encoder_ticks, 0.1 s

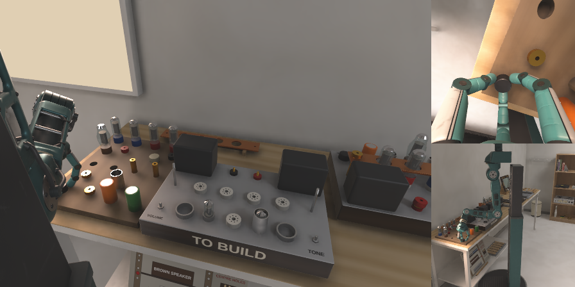R joints -5 -11 111 32 -76 125, 347 79 34, 0 0 -100, -53 -85 0, 29, tips 0 -23 153, 19 11 153, -20 11 153. Torso joints 762. Base. Camera -251 -203 497, 83 -19 -52, -21 -98 2
1994,1917,3316,2415,1185,3473,29,0,-23,153,19,11,153,-20,11,153,762,0,0,2048

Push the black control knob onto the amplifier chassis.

1994,1918,3315,2415,1186,3472,13,0,-19,151,14,8,150,-14,8,150,762,0,0,2048
